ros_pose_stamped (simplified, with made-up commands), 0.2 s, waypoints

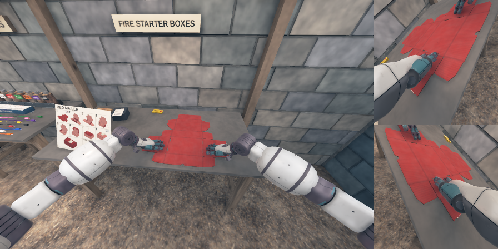R 687 -161 781, -10 -8 -99, 81 57 -13, 38, tips 73 128 92, 39 177 117, 6 195 119. L 690 310 781, -10 9 -99, -83 54 13, 38, tips 73 -128 92, 38 -177 119, 5 -195 119. Base. Camera 199 8 1455, 78 7 -62, 10 -100 0
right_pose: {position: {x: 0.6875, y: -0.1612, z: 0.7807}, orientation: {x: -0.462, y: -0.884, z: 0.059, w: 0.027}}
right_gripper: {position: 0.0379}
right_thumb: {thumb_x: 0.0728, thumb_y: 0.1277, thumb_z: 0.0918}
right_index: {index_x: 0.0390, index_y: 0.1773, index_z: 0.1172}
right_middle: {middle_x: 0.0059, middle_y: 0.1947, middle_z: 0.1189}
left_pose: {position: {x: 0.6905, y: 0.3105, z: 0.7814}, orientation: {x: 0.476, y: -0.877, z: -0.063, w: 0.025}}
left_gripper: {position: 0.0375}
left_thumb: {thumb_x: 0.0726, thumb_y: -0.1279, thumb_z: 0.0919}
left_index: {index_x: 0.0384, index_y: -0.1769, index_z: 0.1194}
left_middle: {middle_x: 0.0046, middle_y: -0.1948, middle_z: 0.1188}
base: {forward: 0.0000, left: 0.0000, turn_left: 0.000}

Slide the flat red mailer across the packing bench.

right_pose: {position: {x: 0.6508, y: -0.1804, z: 0.7709}, orientation: {x: -0.457, y: -0.883, z: 0.093, w: 0.050}}
right_gripper: {position: 0.0234}
right_thumb: {thumb_x: 0.0725, thumb_y: 0.1278, thumb_z: 0.0919}
right_index: {index_x: 0.0380, index_y: 0.1773, index_z: 0.1182}
right_middle: {middle_x: 0.0079, middle_y: 0.1767, middle_z: 0.1379}
left_pose: {position: {x: 0.6538, y: 0.2936, z: 0.7716}, orientation: {x: 0.464, y: -0.880, z: -0.092, w: 0.048}}
left_gripper: {position: 0.0221}
left_thumb: {thumb_x: 0.0724, thumb_y: -0.1280, thumb_z: 0.0918}
left_index: {index_x: 0.0390, index_y: -0.1751, index_z: 0.1213}
left_middle: {middle_x: 0.0126, middle_y: -0.1788, middle_z: 0.1368}
